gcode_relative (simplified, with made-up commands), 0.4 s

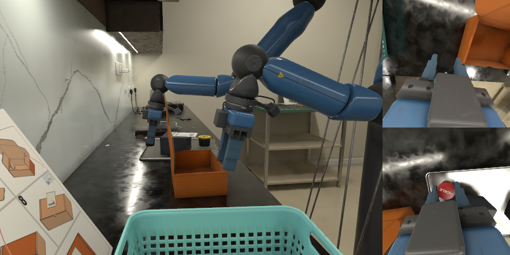R 644 -402 933, 21 -4 -98, -17 -99 0, 40. L 533 82 981, 17 -13 -98, -18 -98 10, 44. Base. Camera 776 614 1167, -28 -94 -18, -96 29 -1

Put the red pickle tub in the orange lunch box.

T1 G91 G1 X-41.8 Y40.3 Z35.3 A0.0 B0.0 C0.0 S1.4
